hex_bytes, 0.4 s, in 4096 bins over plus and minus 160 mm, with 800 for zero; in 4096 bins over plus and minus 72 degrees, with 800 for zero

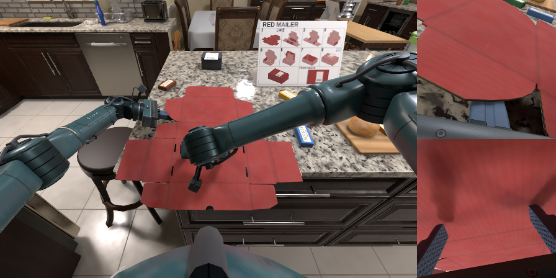R -7 394 366, 2 76 65, -100 0 3, 100. L -122 399 550, 92 33 22, 23 0 -97, 0. Base. Head 0 43. Camera 1347, 0 68 73, 100 0 0

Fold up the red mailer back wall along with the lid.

8E98039378077F87FB17B800800800800800800FFE800800800800800
